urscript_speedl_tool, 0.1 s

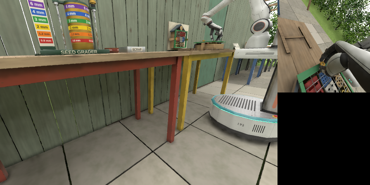R 950 -113 1572, 6 100 0, 95 -5 -31, 17, tips 20 47 176, 34 84 178, 9 87 178, -14 61 79, -31 60 73. Base. Camera 807, -1 33 94, 100 2 0

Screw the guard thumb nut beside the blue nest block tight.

speedl(in_tool([0.004, -0.001, 0.002, 0.02, -0.10, 1.70]), a=5)
rq_move(252)
set_thumb([0.000, 0.000, 0.000])
set_index([0.000, 0.000, 0.000])
set_middle([0.000, 0.000, 0.000])
set_ring([0.000, 0.000, 0.000])
set_little([0.000, 0.000, 0.000])
set_base([0.000, 0.000, 0.00])
